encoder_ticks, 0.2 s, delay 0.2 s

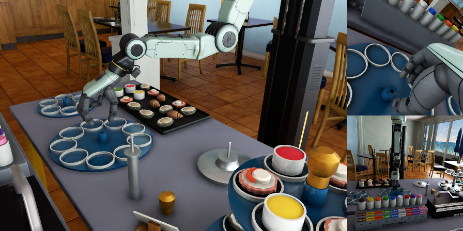R joints -11 20 75 -7 -60 11, 714 119 85, 0 0 -100, 100 2 0, 45, tips 20 24 149, 31 88 150, 8 88 150, -13 48 80. Torso joints 791. Base. Camera 741 1036 517, -27 -86 -43, -96 29 1
1926,2281,2905,1971,1371,2176,45,20,24,149,31,88,150,8,88,150,-13,48,80,791,0,0,2048

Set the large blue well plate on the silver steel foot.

1916,2286,2867,1965,1403,2186,46,20,23,149,30,88,150,8,88,150,-14,48,80,791,0,0,2048
